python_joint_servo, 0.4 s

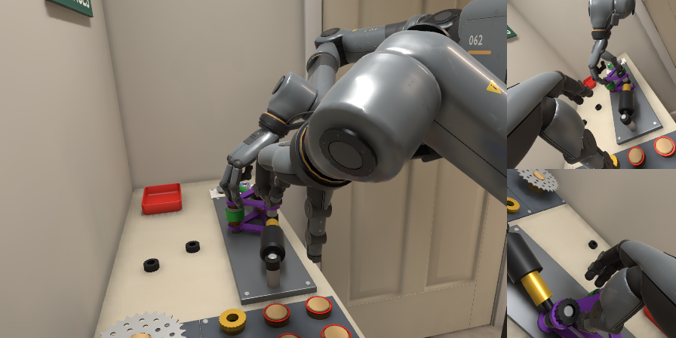R joints 64 72 -83 128 38 -56 74, 537 -120 104, 0 0 -100, 97 26 0, 48, tips 14 12 124, 26 77 125, 6 76 124, -13 40 66. L joints 18 38 2 118 88 -85 -36, 516 163 191, 9 -32 -94, -25 91 -34, 96, tips 17 13 122, 29 -106 123, 6 -107 125, -13 -40 67. Torso joints 654. Base. Camera 602 583 395, -9 -95 -31, -99 12 -5
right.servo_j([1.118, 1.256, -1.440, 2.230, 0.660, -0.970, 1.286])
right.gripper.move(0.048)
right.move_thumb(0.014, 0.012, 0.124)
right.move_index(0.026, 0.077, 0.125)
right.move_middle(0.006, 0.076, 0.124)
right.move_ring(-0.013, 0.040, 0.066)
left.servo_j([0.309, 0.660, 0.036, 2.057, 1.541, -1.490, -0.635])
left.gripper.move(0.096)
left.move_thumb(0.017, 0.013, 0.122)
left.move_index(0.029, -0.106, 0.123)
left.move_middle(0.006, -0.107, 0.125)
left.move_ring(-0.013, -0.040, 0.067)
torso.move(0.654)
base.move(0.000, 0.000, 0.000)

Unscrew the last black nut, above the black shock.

right.servo_j([1.126, 1.180, -1.436, 2.236, 0.636, -1.037, 1.330])
right.gripper.move(0.036)
right.move_thumb(0.020, 0.024, 0.123)
left.servo_j([0.309, 0.660, 0.035, 2.061, 1.540, -1.490, -0.632])
base.move(0.000, 0.000, 0.001)
